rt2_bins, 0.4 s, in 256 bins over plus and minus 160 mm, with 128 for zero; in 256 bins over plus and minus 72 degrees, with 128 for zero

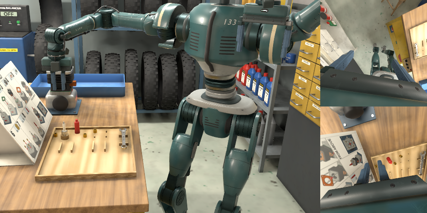R 353 -554 184, 1 1 -100, -58 81 0, 24. L 345 233 440, 0 0 -100, 0 -100 0, 110. Base. Camera 1278 451 617, -81 -46 -36, -51 86 3

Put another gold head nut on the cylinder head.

0 165 155 89 128 128 215 199 128 128 128 128 128 128 0 128 128 128
